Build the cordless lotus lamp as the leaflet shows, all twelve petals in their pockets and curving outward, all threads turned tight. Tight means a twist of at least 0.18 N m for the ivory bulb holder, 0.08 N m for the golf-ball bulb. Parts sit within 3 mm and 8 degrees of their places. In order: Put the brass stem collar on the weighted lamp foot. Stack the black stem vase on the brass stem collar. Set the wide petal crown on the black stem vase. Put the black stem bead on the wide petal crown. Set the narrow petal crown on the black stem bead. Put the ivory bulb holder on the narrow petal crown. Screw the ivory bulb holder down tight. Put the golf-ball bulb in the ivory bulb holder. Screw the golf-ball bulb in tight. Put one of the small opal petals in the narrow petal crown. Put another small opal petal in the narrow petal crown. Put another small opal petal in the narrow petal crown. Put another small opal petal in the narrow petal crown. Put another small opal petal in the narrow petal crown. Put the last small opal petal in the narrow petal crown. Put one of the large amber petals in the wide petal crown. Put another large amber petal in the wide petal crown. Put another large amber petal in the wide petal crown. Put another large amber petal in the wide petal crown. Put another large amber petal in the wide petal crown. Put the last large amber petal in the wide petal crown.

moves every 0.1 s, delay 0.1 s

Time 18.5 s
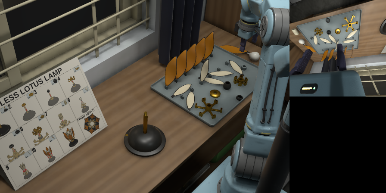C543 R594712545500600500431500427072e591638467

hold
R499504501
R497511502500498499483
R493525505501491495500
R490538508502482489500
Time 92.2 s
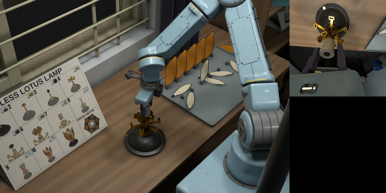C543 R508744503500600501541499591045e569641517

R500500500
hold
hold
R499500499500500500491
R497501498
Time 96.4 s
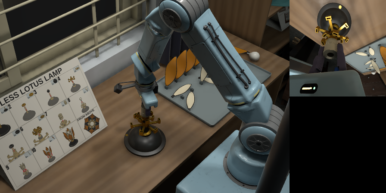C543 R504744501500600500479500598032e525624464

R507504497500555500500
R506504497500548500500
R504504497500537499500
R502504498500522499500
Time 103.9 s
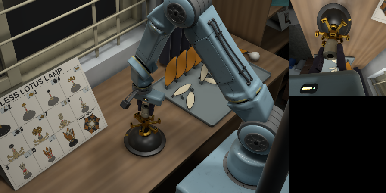C543 R502746499500600501414500550032e528623469

R507501505500553500500e492503492
R508502503500553500500
R509502502500554500500
R509502500500553500500
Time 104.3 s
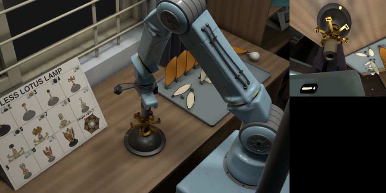C543 R504746501500600501478499598032e524624465

R509502498500553500500
R509502497500553500500
R508502495500552499500
R507502494500551499500
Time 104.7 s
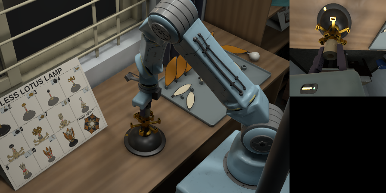C543 R507746501500600501557500582032e519626457

R505502494500544499500
R504502495500534499500
R503502497500519499500
hold
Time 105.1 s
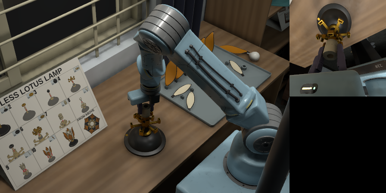C543 R509746499500600501593500536032e513630449

hold
R503502500500500499513
R504502500500497499500
R504502503500487499500
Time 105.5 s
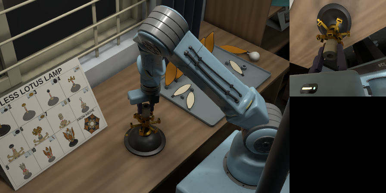C543 R509746499500600501594500534035e513630448

R501500505499474500500e510493516
R497500507499461500500e514492521
R494500507500451500500
R492500506500448500500
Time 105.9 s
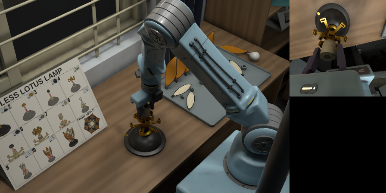C543 R509746502501600500568499573045e517628454

R491499504500448500500
R490500502500447501500
R490500500499448500500
R490500499500449500500
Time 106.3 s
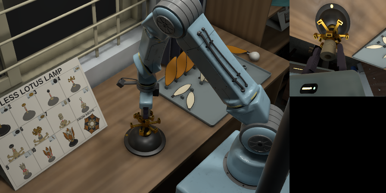C543 R505746503500600501494499600045e522626462

R490500496500447500500
R492500494500448500500
R493500493500448500500
R495500492500449500500
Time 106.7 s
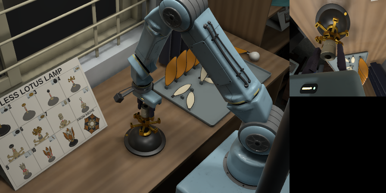C543 R501746501500600501424499565045e526625468

R496499491500448500500
R498500490500448500500
R500500490500447500500
R503500490500448500500
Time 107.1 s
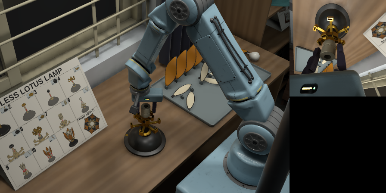C543 R500746497499600500401499489045e530623472

R505500491500448500500
R506500492500448500500
R507500494500447500500
R509500495500447500500
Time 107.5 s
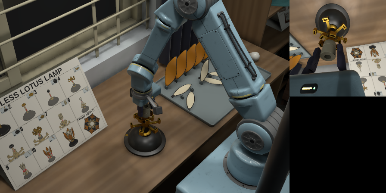C543 R502746493500600500439500421045e535622477

R510500497500447500500
R509499499500448500500e516500517
R510500501500447500500
R510500503500448500500
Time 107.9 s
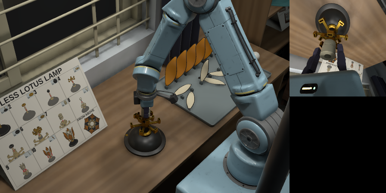C543 R506746492500600500517500401045e541622483

R509500504500448500500
R508500506500448500500
R506500508500448500500
R504500509500448500500
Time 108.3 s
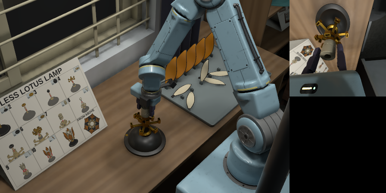C543 R510746494501600500583499444045e548623491

R503500510500448500500
R501501510500448500500
R499500510500451500500
R497500508500457500500
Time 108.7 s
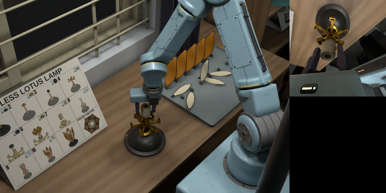C543 R511746498501600500598499520045e554626499

R497500506500468500491
R497500502500481500500
R497500499500494500460
R496500498500500500461
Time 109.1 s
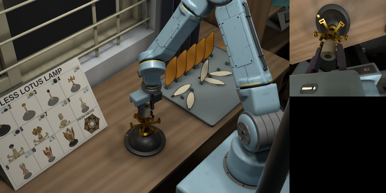C543 R509746500501600501582499558036e557629503

R499500500
hold
R500500500
R500500500500500500500
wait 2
R501500498500513500500
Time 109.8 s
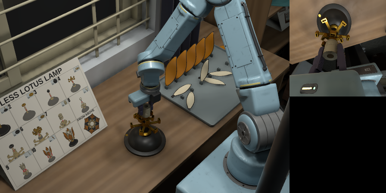C543 R508746500501600501582499558032e556629503

R501500497500527500500
R501500495500538500500
R501500494499547500500
R499500493499550500500
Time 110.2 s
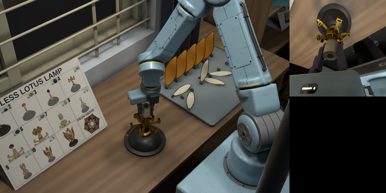C543 R509746498501600500597499524032e554627500

R498500493500553500500e488494486
R496500493500554500500
R495500494500553500500
R494500495500554500500
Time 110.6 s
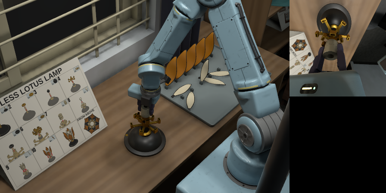C543 R509746495501600500585499448032e549624493

R493501496500553500500
R492501498500554500500
R492501499500552500500
R492501501500552500500
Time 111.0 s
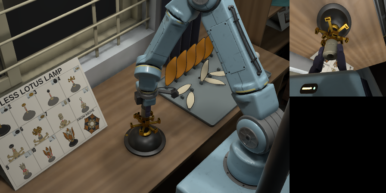C543 R506746494500600500519500402032e543623486

R492501502500553500500
R493501504500554500500
R494501505500553500500
R495501506500554500500
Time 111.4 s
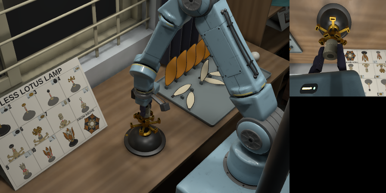C543 R503746494500600500442500418032e537622479

R496501507500554500500
R498501507500553500500
R500501508500553500500
R501501508500554500500
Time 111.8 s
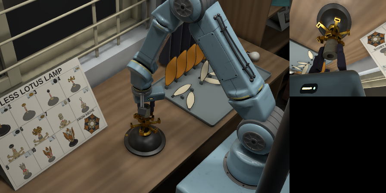C543 R501746497500600500401500487032e532623474

R503501507500553500500
R504501506500553500500
R505501505500551500500
R505501504500544500500
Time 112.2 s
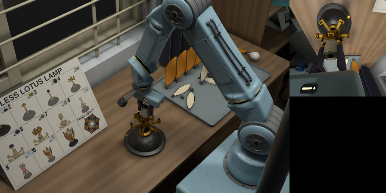C543 R502746500500600501423499564032e527624468

R505501502500533500500
R503501501500519500500
hold
hold
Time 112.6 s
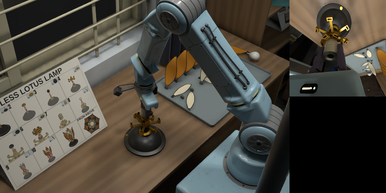C543 R504746501500600501464499593032e524625464

R501501500500505500500e501500503
R502501500500511500500e500500501
R503501500500513500500
R503501500500514500500
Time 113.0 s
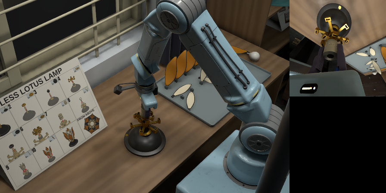C543 R504746501500600501473499596032e524625465

R503501500500513500500
R503501500500513500500
R503501500500513500500
R503501500500513500500
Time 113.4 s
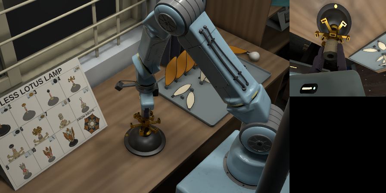C543 R505746501500600501494499600032e523625463

R503501500500514500500
R503501499500514500500
R503501499500513500500
R503501499500513500500
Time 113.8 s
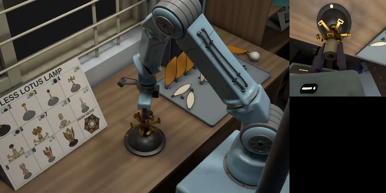C543 R505746501500600501515499599032e521626461

R503501499500513500500
R502501499500513500500
R502501499500508500500
hold
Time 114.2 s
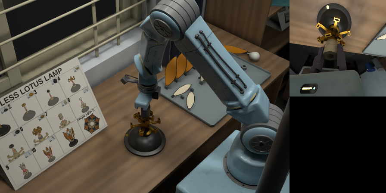C543 R506746501500600501534499594032e520626459

hold
R501501499500504500500
R502501499500508500500
R502501499500509500500
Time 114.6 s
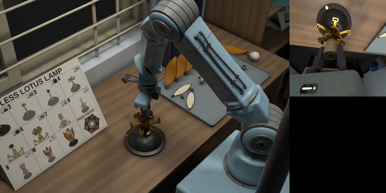C543 R506746501500600501538499592032e520626459

R502501499500509500500
hold
R501501499500502500500
hold
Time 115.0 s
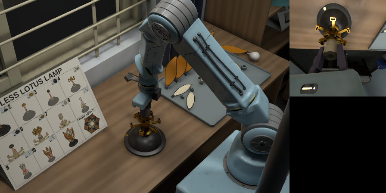C543 R507746501500600501548499588032e519627457

hold
R501501500500500500512
R502501501
R502501502
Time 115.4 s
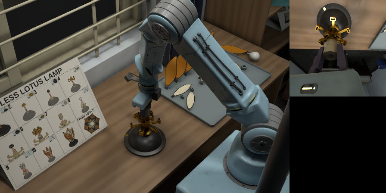C543 R507746501500600501548499587034e519627457

R501501502
R501500502
hold
R500500500
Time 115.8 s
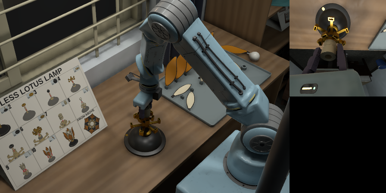C543 R508746502500600501548499587044e519627458

hold
R500500500
R500496500
R500491500
R500486500
R500483500
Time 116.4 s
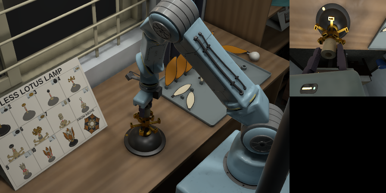C543 R508744502500600501548499587044e520626457

R500485500
R500490500
R499495500
hold
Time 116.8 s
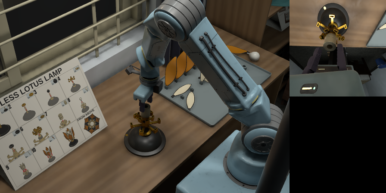C543 R508738502500600501548499588044e523623454

hold
hold
R501496500
R500492500
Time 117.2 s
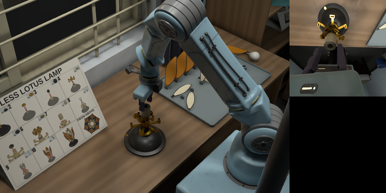C543 R508738502500600501548499588044e523622454

R500488500
R500486500
R500487500
R500490500
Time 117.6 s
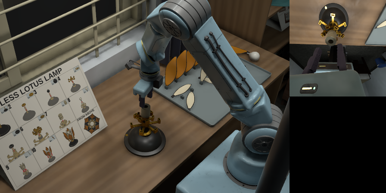C543 R508732502500600501548499588044e525620451

hold
hold
R500500501
hold
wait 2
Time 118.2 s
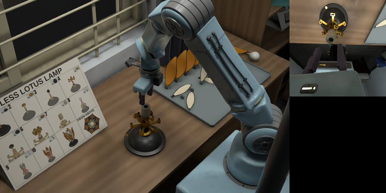C543 R508730502500600501548499588044e527619450

B500498500
B500492500
B500484500
B500475500
B500467500
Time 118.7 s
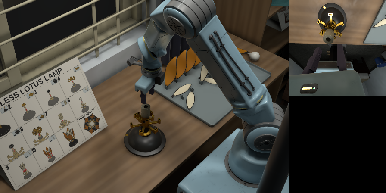C543 R510730504500600501548499588044e529619452

B500460500
B500453501
B500448501
B500442500
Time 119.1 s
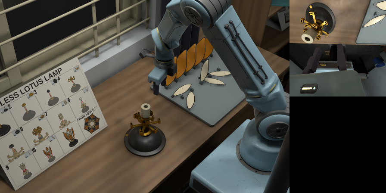C543 R522730517500600501548499588044e540619465

B500438500
B500436500
B499435501
B499434501
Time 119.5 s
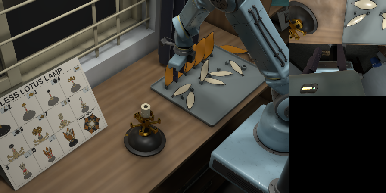C543 R540730537500600501548499588044e559619485

B500434500
B500436500
B500438500
B500441501
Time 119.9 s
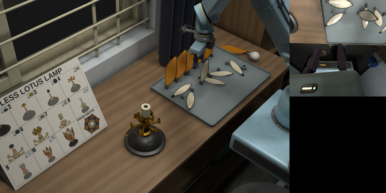C543 R560730558500600501548499588044e579619506

R500500500 B500445500
B500451500
B499458500
B499465501
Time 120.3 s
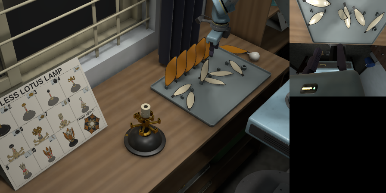C543 R576730576500600501548499588044e595619524

B500473500
B500481500
B500489500
hold
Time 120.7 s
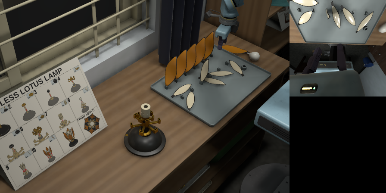C543 R585730585500600501548499588044e604619533

hold
hold
hold
hold
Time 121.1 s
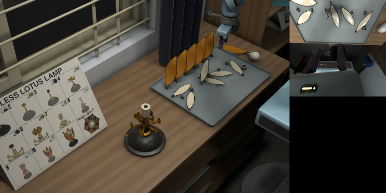C543 R585730585500600501548499588044e605619533

hold
R505504504500498500500
R510508508500494500510
R517513514499482500500
R522516518499469500500
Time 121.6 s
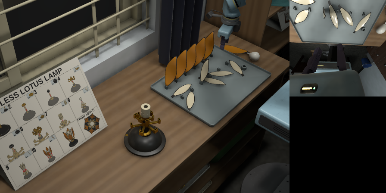C543 R588732587500600501544499590046e605619536

R524517521499462500500
R524516520499459500500
R524515520499458500500
R524515520499457500500
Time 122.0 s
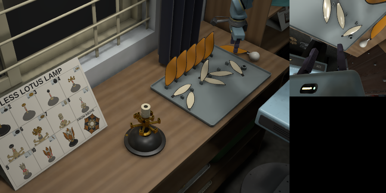C543 R598739596500600499491501600054e610620552

R524515520499457500500
R524515520499457500500
R524515520499457500500
R524515520499458500500
